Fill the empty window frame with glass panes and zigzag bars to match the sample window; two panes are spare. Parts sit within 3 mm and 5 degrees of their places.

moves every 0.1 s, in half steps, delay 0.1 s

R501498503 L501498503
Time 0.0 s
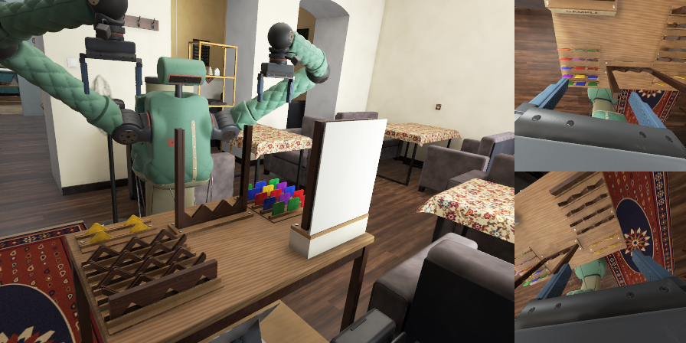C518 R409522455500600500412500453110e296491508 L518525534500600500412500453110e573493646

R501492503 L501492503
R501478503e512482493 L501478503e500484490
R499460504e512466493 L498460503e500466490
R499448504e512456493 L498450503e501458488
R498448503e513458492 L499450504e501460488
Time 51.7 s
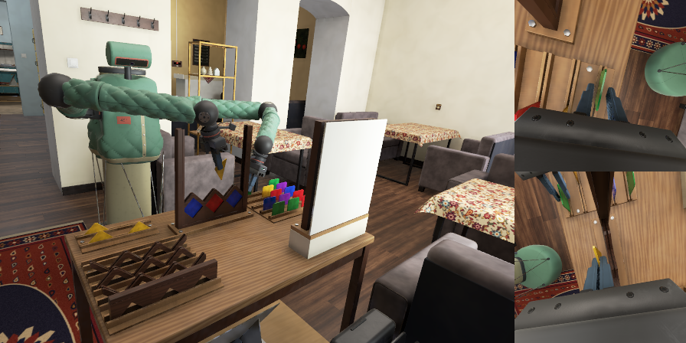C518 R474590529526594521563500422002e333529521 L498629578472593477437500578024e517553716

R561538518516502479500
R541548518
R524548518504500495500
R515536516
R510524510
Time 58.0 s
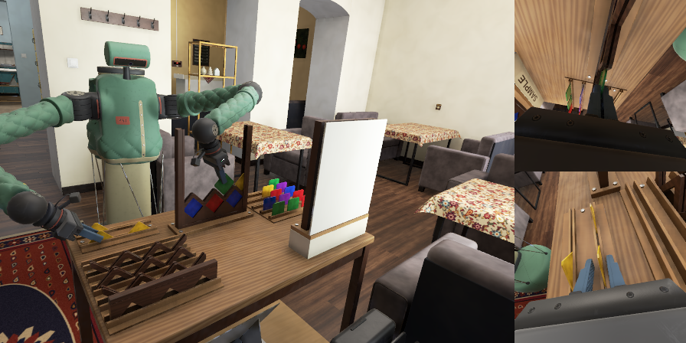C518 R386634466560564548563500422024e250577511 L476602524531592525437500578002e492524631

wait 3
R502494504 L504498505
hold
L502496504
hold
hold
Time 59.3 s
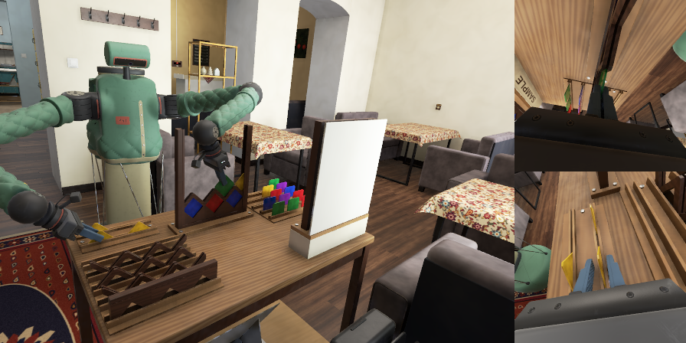C518 R387634466560564548563500422024e250577510 L477604524530592525436500577002e493525631

L500506503
L500502503
hold
hold
R500496503500500500476 L500500503499500502522
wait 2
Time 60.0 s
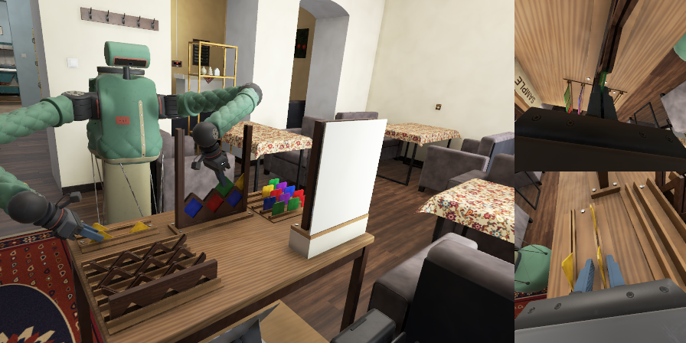C518 R387634466560564548563500422024e250577511 L477605524530592525437500577002e493526631

hold
hold
R500496503
R500490503 L500490503
R500480503 L500476503
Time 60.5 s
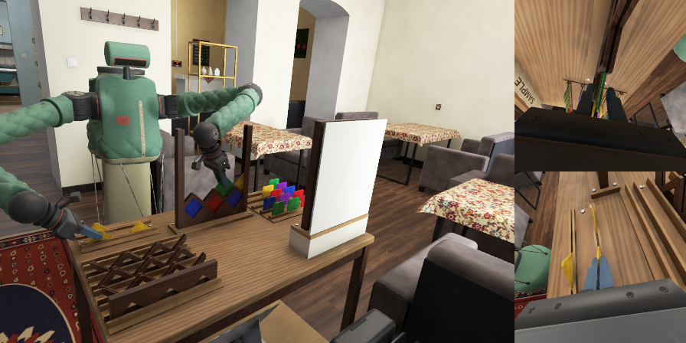C518 R387634466560564548563500422002e250577511 L477606524530592525437500577024e493526631

R504464505499500502500 L499458504
R506448509498500503500 L500440507e489478494
R513438522493500510500 L502434531502500497500
R524438538485500516500 L501444568505500494500
R535444554479500524500 L503470597507500490500
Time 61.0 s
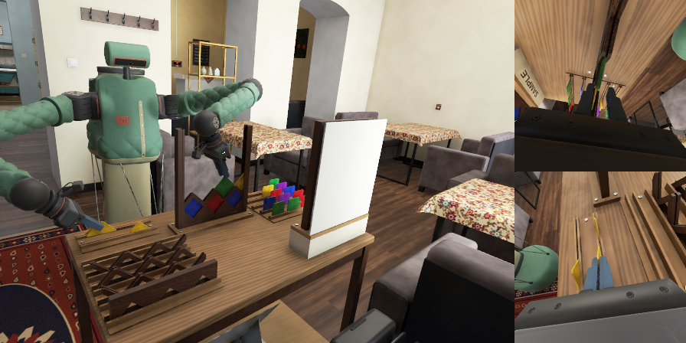C518 R388624468558567547563500422002e249571510 L477594527531592525437500577024e493520635

R542450564476500529500 L507496610508500489500
R544456565474500531500 L513518612510500490500
R542464564476500532500e570428490 L521526608509500492500
R542466564476500532500e578426493 L534530605509500492500e528512556
R542468564474500531500 L548530596509498492500e526516555
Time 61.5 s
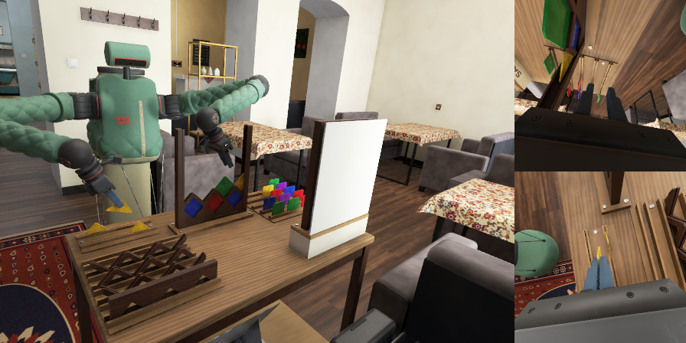C518 R398612483538587530563500422002e258551508 L479594554539587531437501578024e501517653

R541468566474500531500 L561532588508498493500e527520558
R541470566474498531500 L573532582505500494500e526524559
R542470564476498532500 L578530576505500494500e523522557
R545470563476500532500 L581532573506500492500
R546470562474500531500 L580532570506500492500
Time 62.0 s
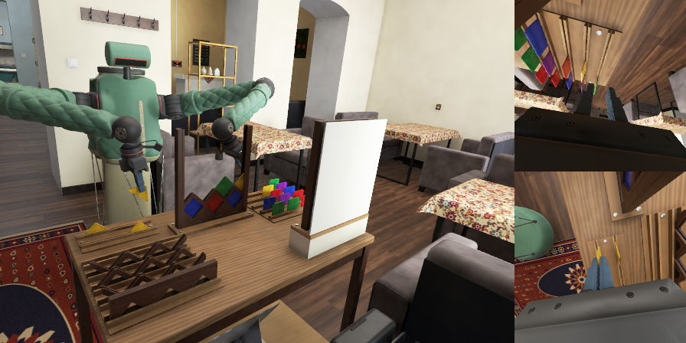C518 R410605500511599509563500423002e279532509 L496603577545582536437501578024e509520673

R546470559474500531500 L580534570505500494500
R548470553476500529500 L577536567505500494500e514526545
R551470545476500529500 L575540563505500494500e511524538
R559470531474500531500 L569544559505500494500e510528533
R568472513474500531500 L554548548e509532522
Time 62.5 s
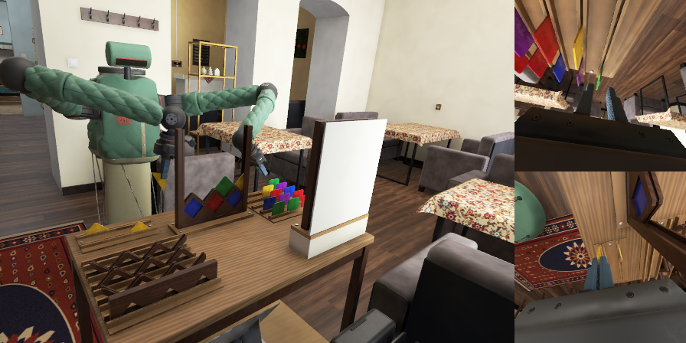C518 R423598515483597486563500422002e309515517 L519614595549578540437501578024e514526690

R579474491474500531500 L539550534502500497500e507530508
R587476470476500529500 L525546524e507536498
R582486454477500528500 L513540512e506538495
R568500446479498524500 L507530508e506540495
R539518447484498515500 L501516506e505532494
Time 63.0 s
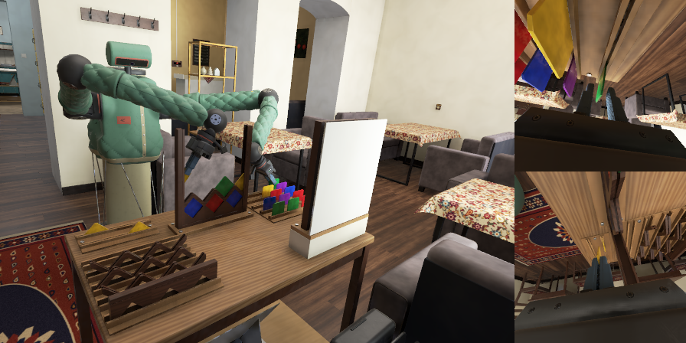C518 R445592511457584466562501422002e345512533 L529627603551576541437500577024e516534696

R506534459490498507500 Le502514491
R484542471
R479536482
R484526491
R491518496
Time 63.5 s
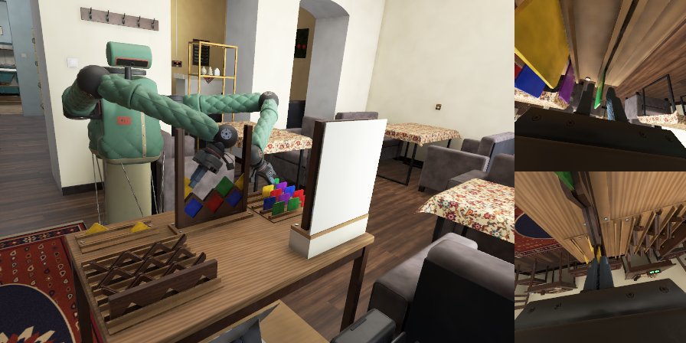C518 R448601501450577459563500422002e354519536 L529630604551576541437500578024e516537697

hold
R496500499
hold
hold
hold
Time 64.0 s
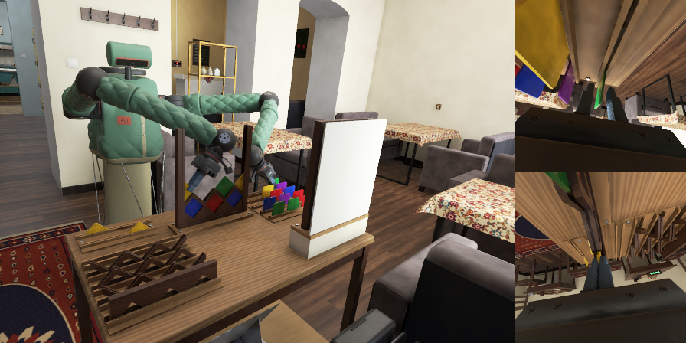C518 R448603500451577459563500423002e354520536 L529630604551576541437500578024e516537697

hold
hold
R494498501 L497496498
R493498500
hold
hold
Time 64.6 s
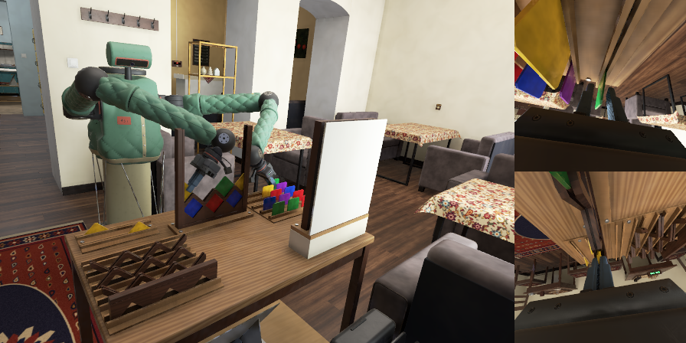C518 R447604500451577459563500423002e353520535 L529630603551576541437500578024e516537697

hold
R496502499
R495506496
R495508496
R496508499
